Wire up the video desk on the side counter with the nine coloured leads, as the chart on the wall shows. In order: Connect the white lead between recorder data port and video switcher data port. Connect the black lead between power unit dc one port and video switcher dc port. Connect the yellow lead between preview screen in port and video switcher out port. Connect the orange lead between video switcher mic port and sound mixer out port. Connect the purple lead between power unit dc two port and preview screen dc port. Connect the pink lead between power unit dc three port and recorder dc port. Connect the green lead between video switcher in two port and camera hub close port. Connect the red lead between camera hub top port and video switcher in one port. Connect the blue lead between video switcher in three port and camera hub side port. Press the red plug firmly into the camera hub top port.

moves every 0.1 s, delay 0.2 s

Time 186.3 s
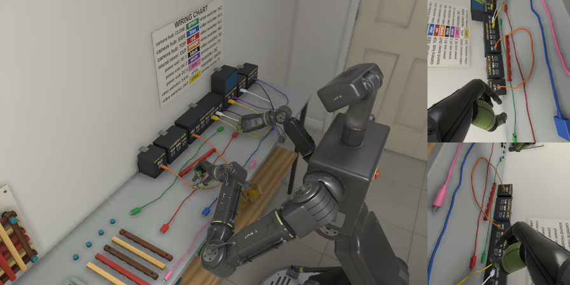C539 R530748574472568568406493467009t516529624i516564626m506543574r490540566l479539560e615762522 L477748485429570491519507402010t515471624i515435626m506456574r490459566l479461560e501732393

R504501481497515499500e495501491 L489501456500483497500
R504501481497516499500e493501492 L490501456501483497500
R504500482497516498500e491500493 L490501456501482497500
R504500482497515499500e490499495 L489500456500482497500
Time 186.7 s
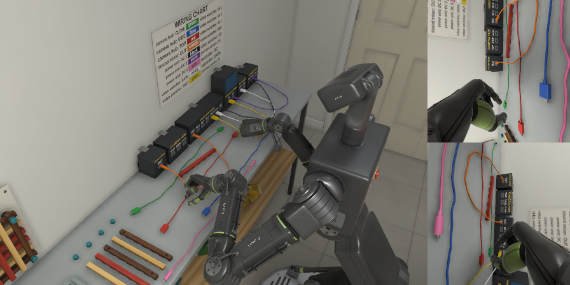C539 R532749566489572569401494491009t516529624i516564626m506543574r490540566l479539560e613763518 L472749465437573474544506411010t515471624i515435626m506456574r490459566l479461560e503731382

R504501482497515499500e490499496 L489500456500483497500
R504501483497516499500e488499498 L489501456500483497500
R504500483497516499500e486497499 L489500456501483497500
R505501483496515499500e486497500 L490501457501483497500
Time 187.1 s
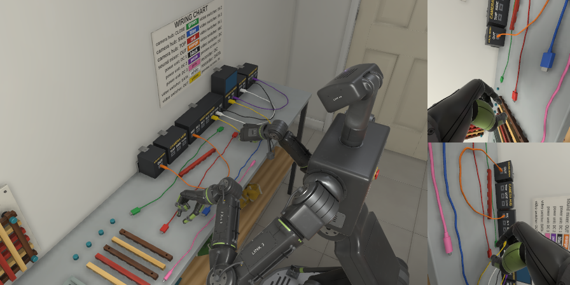C539 R534750558506575566401495515009t515529624i516564626m506543574r490540566l479539560e609763516 L467750445449576459567505426010t515471624i515435626m506456574r490459566l479461560e506726371

R505504484497514499500e489498500 L490504459500484498500
R505507485498513499500e492499494 L491507462500486498500
R505512487498510499500 L493511466500489498500
R504517488498507499500 L494515469500491499500
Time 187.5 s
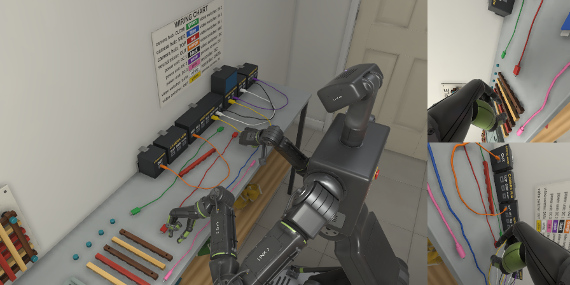C539 R536751551520578560406497535009t515529624i516564626m506543574r490540566l479539560e605762516 L463751428462578450582503442010t515471624i515435626m506456574r490459566l479461560e508722363

R504519489498506499500 L494517472500493499500
R504517491498506500500 L495516475500494499500
R503513493499504500500 L496512482500495499500
R502508496499502500500 L498507489500497500500
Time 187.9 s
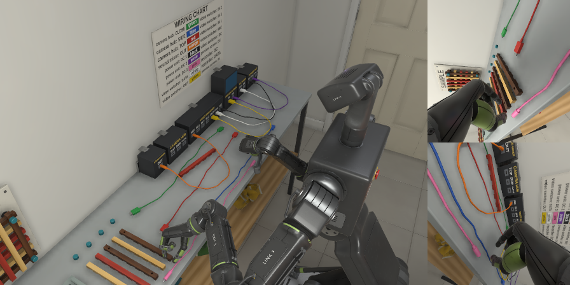C539 R538758545529579555412499547009t515529624i516564626m506543574r490540566l479539560e606763510 L460758414472579446589501455010t515471624i515435626m506456574r490459566l479461560e513716355

R501503499499501500500 L500503495
R501500500
hold
hold
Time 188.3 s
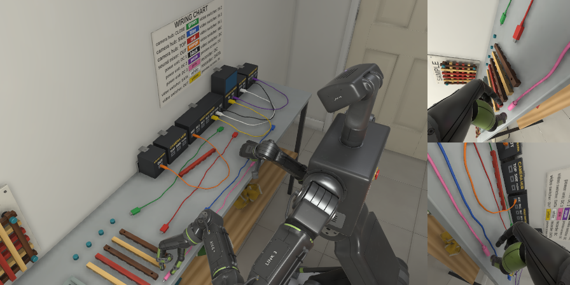C539 R538762543531580552414500551009t515529624i516564626m506543574r490540566l479539560e607764508 L459762408475579445591500459010t515471624i515435626m506456574r490459566l479461560e514714352

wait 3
R502500502 L502499502
R502500503 L502499503
hold
hold
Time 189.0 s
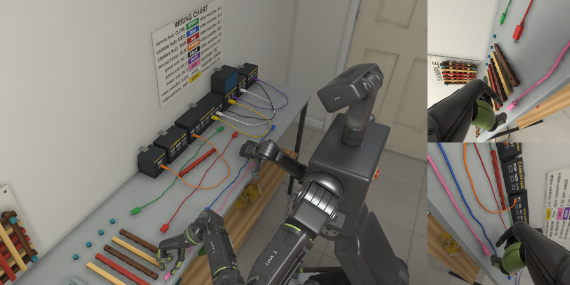C539 R538762543531580552414500551009t515529624i516564626m506543574r490540566l479539560e607764508 L459762408475579445591500459010t515471624i515435626m506456574r490459566l479461560e514714352

R501501500503500499500
R501503500507501497500
R501505501510501494500
R501507501512501493500
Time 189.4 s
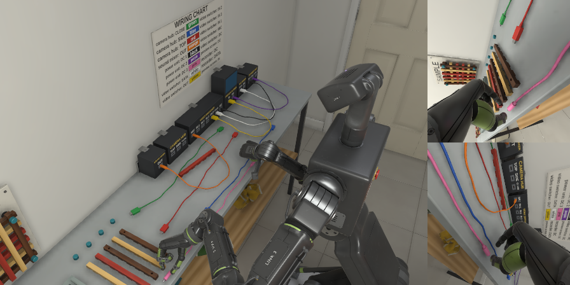C539 R539763543532577554414500551009t515529624i516564626m506543574r490540566l479539560e607764508 L459762408475579445591500459010t515471624i515435626m506456574r490459566l479461560e514714352

R502509501513501493500
R502511500512501493500
R501512500509500495500
R501512500506500497500
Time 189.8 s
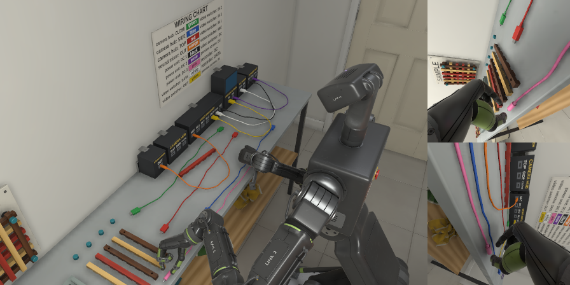C539 R539766544541563566415500553009t515529624i516564626m506543574r490540566l479539560e608764509 L459762408475579445591500459010t515471624i515435626m506456574r490459566l479461560e514714352

R501509500
R501504501
R501502500
hold
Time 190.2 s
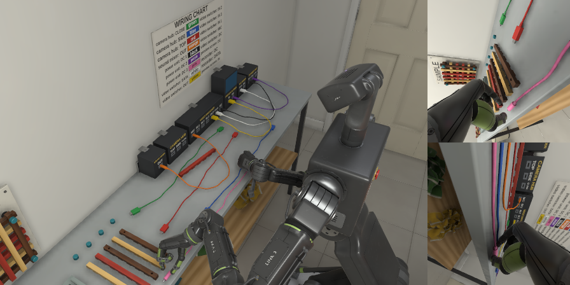C539 R539770544544555571415499553009t515529624i515564626m506543574r490540566l479539560e609764509 L459762408475579445591500459010t515471624i515435626m506456574r490459566l479461560e514714352

hold
Rt500504501i500495500
hold
Rt501504500i501494500
R502500501t501506499i501492499
Rt501506499i501492499
